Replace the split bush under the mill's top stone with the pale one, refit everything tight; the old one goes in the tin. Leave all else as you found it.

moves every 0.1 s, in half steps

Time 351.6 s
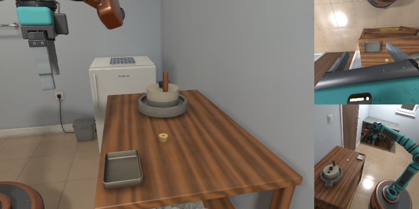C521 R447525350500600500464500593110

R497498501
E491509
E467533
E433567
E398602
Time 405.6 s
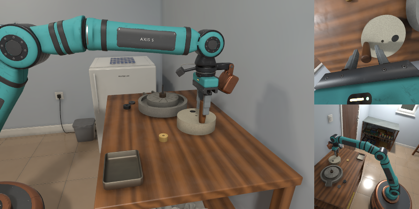C521 R539573421500600500481500598048

R491408515
R477412536
R459432565500500500503
R446458587
R439486602500502500505
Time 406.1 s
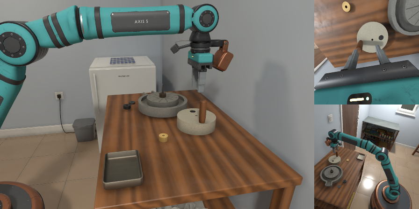C521 R533554430500600500481500598051

R437498606
R435500606
R435500606
R434500606502500500504
R436502606
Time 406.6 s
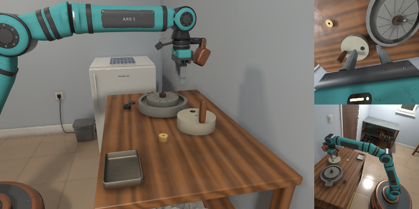C521 R521554451500600499482501598057

R436502606
R436504606500502500500
R441520597500502500503
R448542582
R464572556
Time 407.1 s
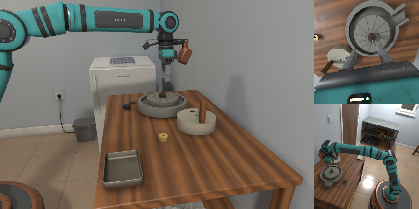C521 R506558476500600499483501598060

R480596531
R492598509
R498582500
R498552498
R498524500
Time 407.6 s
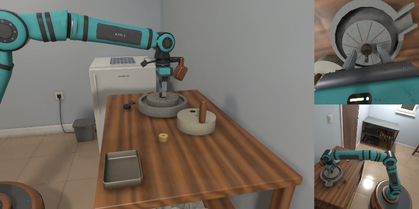C521 R504577480500600500483500598060

hold
hold
hold
R498498498500500500460
R498498498500500500460
R498498498500500500460
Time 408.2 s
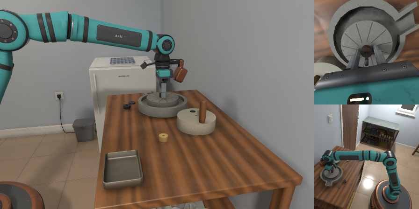C521 R504579480500600500483500598031

R500496500500500500469
hold
hold
R498486498
R498466498
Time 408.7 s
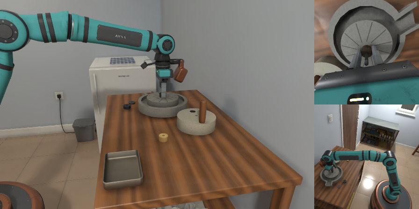C521 R504578480500600500483500598031

R498442498
R498426500
R498420500
R498420500
R495422483
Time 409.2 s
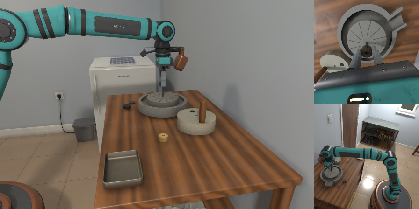C521 R504564480500600500483500598031

R488428455
R478448419
R470476391
R467506374
R466520370
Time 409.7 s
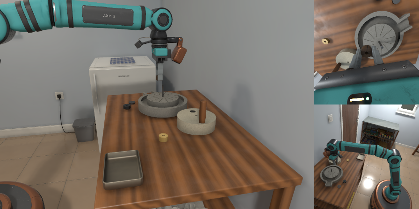C521 R500555463500600500483500598031

R464526368
R464524368
R464524368
R464522368
R464524370498498500500
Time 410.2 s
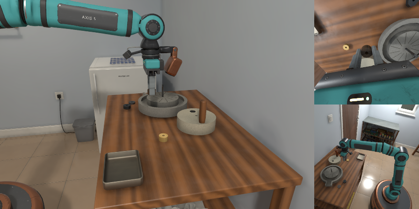C521 R492561433500600500483500598031

R464524370
R464524370
R463524369
R463524369
R465524369
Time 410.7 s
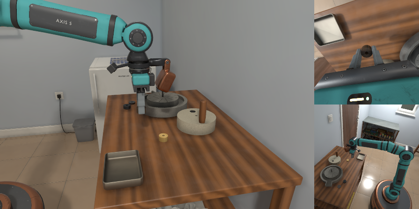C521 R484567404500600500482500598031

R465524369
R465524369
R465528371
R466536376
R472546397
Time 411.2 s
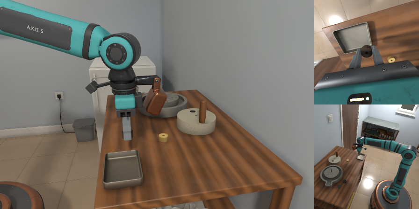C521 R477574375500600500482500598031

R480552431
R490546466
R494526489
hold
hold
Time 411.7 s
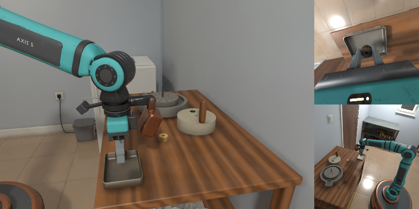C521 R475582366500600500482500598031

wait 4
R497496504
hold
hold
hold
R498524502
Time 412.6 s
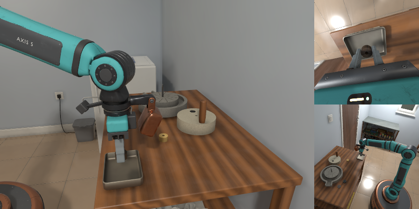C521 R475582366500600500482500598031

R498550502
R498562502
R498550500
R498526500
hold
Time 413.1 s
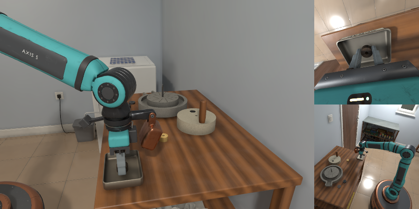C521 R475593366500600500482500598031

hold
R498498502500500500511
hold
hold
hold
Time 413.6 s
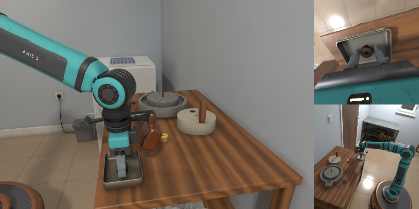C521 R475593366500600500482500598042

R498494502
R498474502
R499452504
R512430521500502498503
R528426544500506500506
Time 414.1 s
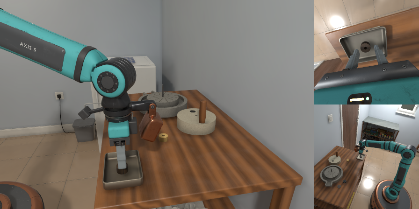C521 R476585368500600500482500598048

R550442572500512500500
R562466588500516500505
R568486599500518500500
R568492601500518500504
R569494601502518500500
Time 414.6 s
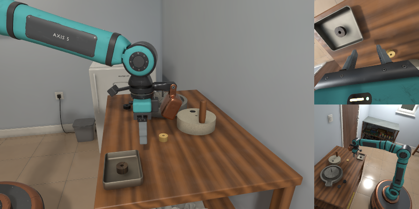C521 R490579388500600499495501600057

R569494601502518498500
R566504599502518498500
R561516591500516498503
R543530567500510500500
R526538539500506500500
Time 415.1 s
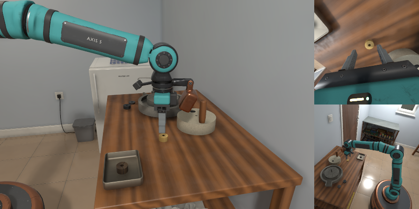C521 R503581406500600499506501600060

R509528515
hold
hold
hold
R496516502
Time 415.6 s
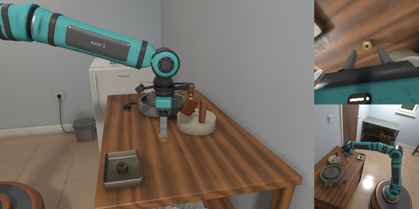C521 R504585408500600500507500600060

R494534504
R494546504
R496540502
R498524502
hold
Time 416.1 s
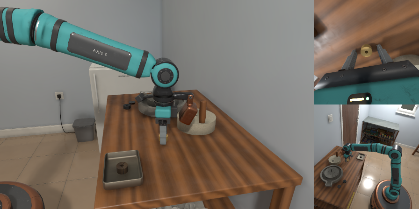C521 R504593408500600500507500600060

hold
hold
R498498500500500500460
R498498500500500500460
R498498500500500500460
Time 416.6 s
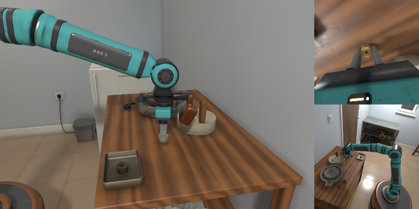C521 R504594408500600500507500600030

R498496500500500500490
R496496500500500500490
R498490500500500498490
R498480502
R498452506
R497424512500500500500
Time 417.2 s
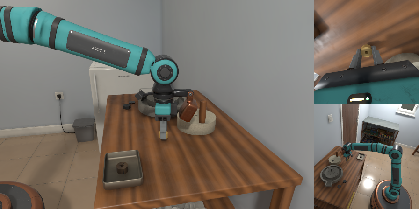C521 R504591408500600500507500600030

R496398528
R497388546
R499392568
R500404584
R499420600
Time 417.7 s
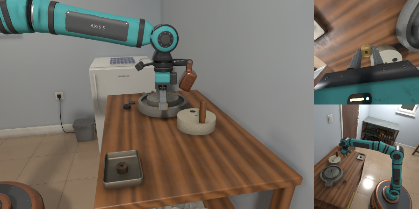C521 R504566422500600499507501600030

R498432610
R498446616
R498456620
R499464624
R497472627
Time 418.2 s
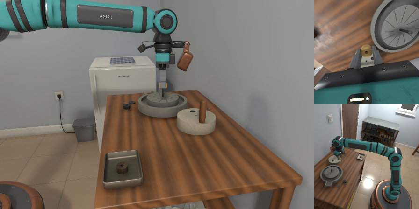C521 R504556448500600499507501600030

R497478629
R497482627
R499492624
R500506616
R498524588502498500500
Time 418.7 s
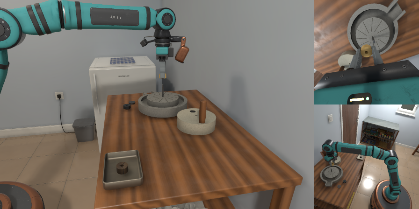C521 R504555476500600499507501600030

R498536552
R497530520
hold
hold
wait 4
R500498496
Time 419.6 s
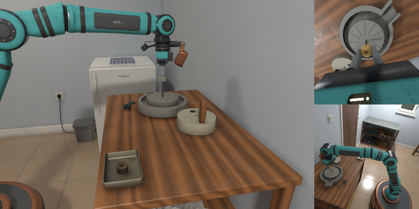C521 R504559480500600500506500600030

hold
hold
hold
hold
R498508500
R498518500
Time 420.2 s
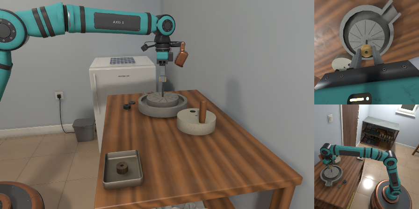C521 R504560480500600500506500600030

R498524498
R498524498
R498532498
R498546500
R498558500
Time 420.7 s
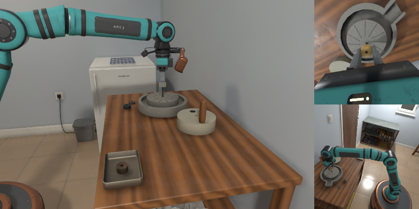C521 R504567480500600500506500600030

R498562498
R498552498
R498538498
R498520498
hold
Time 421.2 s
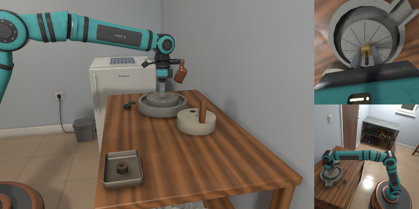C521 R504579480500600500506500600030

hold
R500498500500500500518
hold
hold
hold
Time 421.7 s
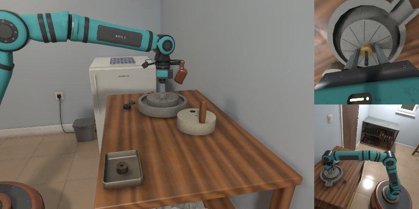C521 R504579480500600500506500600048

R498494498
R498476498
R498452498
R498420498
R500400494
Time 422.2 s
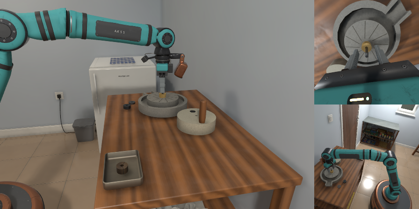C521 R504570480500600500506500600048

R514394473500498500500
R529404448500494500503
R547434417500492500500
R559462397500488500505
R564480386500486500500
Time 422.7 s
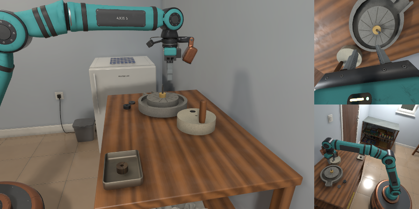C521 R513554465500600500500500600053

R566484383500486500503
R565484383500486500500
R566486382498484500500
R566488383498484500500
R565488385498484500503
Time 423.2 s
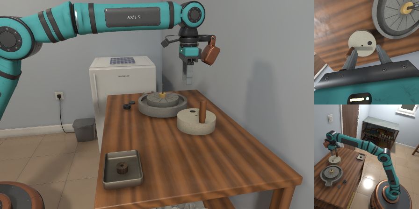C521 R528551439500600500488500599059

R564496388500488500500
R560506395500490500500
R544524420500492500500
R526536452
R509530481
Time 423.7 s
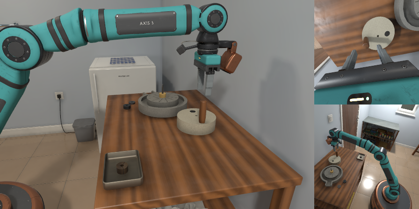C521 R539555421499600501482499598059

hold
R498500500498500498500
hold
hold
R498524502
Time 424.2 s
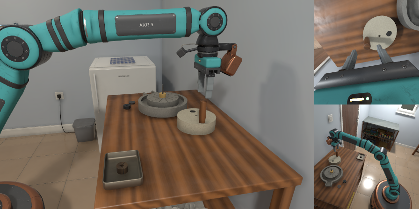C521 R539557420500600500482500598059

R498552502500498500500
R498590502
R498606502
R498598502
R498572502
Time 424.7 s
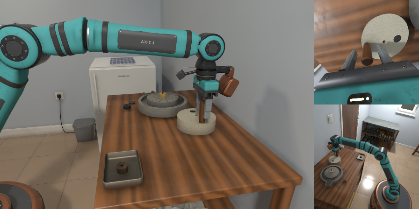C521 R539575420500600500481500598059

R498536502
hold
hold
R498496500
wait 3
R497496504
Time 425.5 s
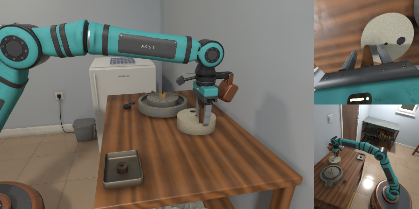C521 R539580420500600500481500598059

hold
R495496503
hold
hold
hold
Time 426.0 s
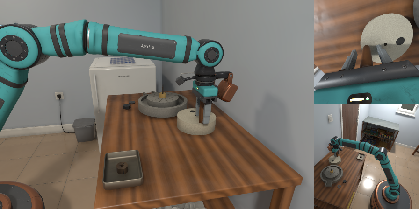C521 R539580420500600500481500598059

R498496502500500500460
R498496502500500500460
R498496502500500500460
R498498502500500500467
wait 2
R498496502
R498484502
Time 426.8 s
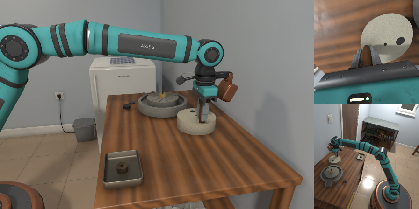C521 R539580420500600500481500598025

R498464502
R495430507
R487394514
R473370533
R462356549
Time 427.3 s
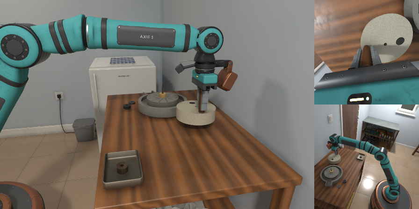C521 R538568422500600497481502598025

R449370572
R438386586
R430410596
R425424601
R422436607
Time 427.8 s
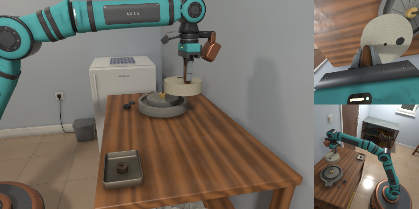C521 R525547440500600497481503598025

R420444609
R419458611
R423474605
R441500582
R461518552
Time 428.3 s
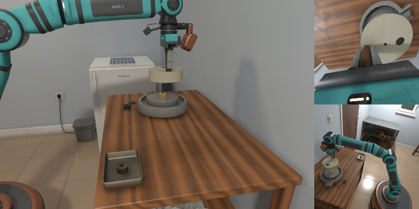C521 R508542463501600497481503598025

R483518523
R493504507
hold
hold
R498486500508500502500
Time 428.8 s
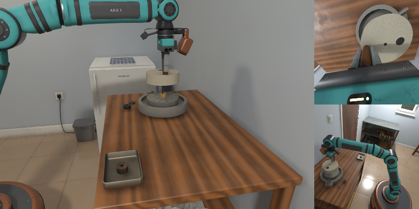C521 R506546466500600497481503598025

R498486502510500502500
hold
hold
R498500500508500500500
R498514500
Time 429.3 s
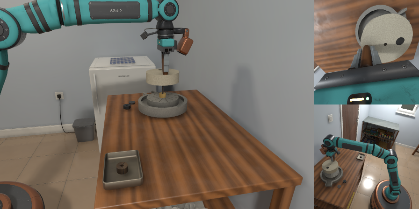C521 R506546466500600499481501598025

R496522499
R496520499
R496512501
R498510500
R498512500
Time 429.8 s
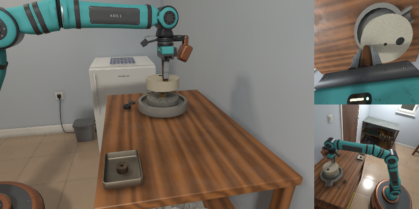C521 R506553466501600499481501598025

R498520500
R498530502508500502500
R496538501
R496532501
R496518501
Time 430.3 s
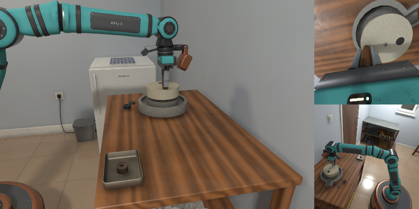C521 R506563466501600499481501598025

R498500502
hold
hold
R498500502500500500523
hold
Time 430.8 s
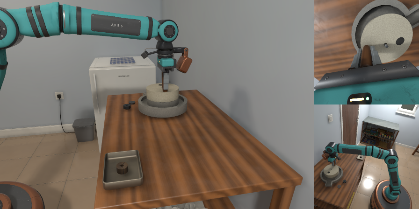C521 R506565466500600500481500598025

hold
hold
R500500498
R498486500
R498470500
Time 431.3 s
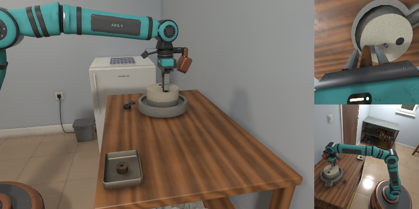C521 R506564466500600500481500598048

R498446500
R498428500
R498412500
R493410503
R471428521500498500500
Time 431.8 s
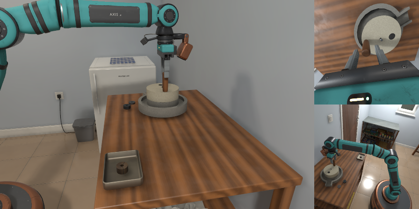C521 R506549466500600500481500598048

R443456540500494500503
R419496560500488500500
R408532567500486500506
R406556571500484500500
R408566569500482500500
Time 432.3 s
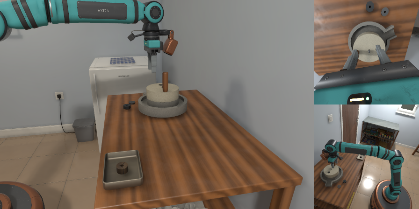C521 R490549478500600500473500596054

R409568566500480500500
R413574563500480500504
R418582560502482501500
R425592555502482501500
R439602544502484501500
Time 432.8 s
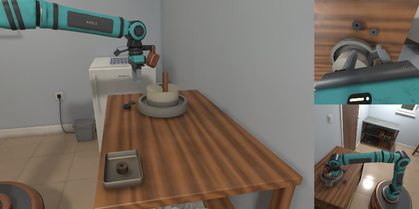C521 R472567493501600500459500591058

R450608533500486500500
R468596520500490500500
R481574511502494501503
R494540503
R498516499
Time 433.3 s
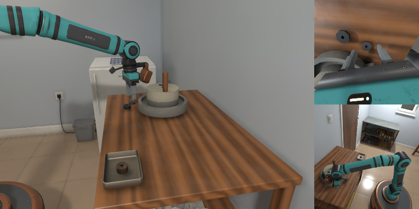C521 R465587498500600500452500588061

R499500497500500500500
hold
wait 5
R499498497
R500498496
hold
